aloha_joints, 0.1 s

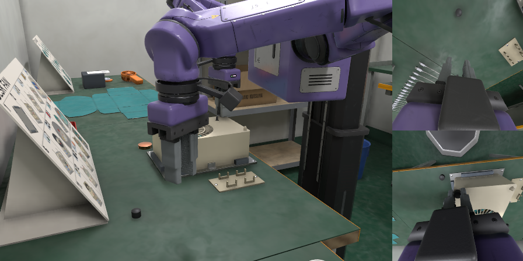R joints 113 6 77 118 82 83 66, 274 65 904, 0 0 -100, -29 96 -1, 17. L joints 164 71 7 104 -47 -92 -4, 446 455 918, 0 0 -100, -73 -68 0, 29. Torso joints 694. Base. Camera 508 963 1163, -16 -93 -32, -98 17 -1
[2.869, 1.247, 0.125, 1.820, -0.821, -1.607, -0.064, 0.31, 1.978, 0.098, 1.339, 2.067, 1.433, 1.457, 1.160, 0.18, 0.694, 0.000, 0.000, 0.000]

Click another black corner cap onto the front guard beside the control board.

[2.855, 1.243, 0.133, 1.812, -0.818, -1.603, -0.070, 0.31, 1.956, 0.087, 1.313, 2.062, 1.412, 1.434, 1.174, 0.00, 0.694, 0.000, 0.000, 0.000]
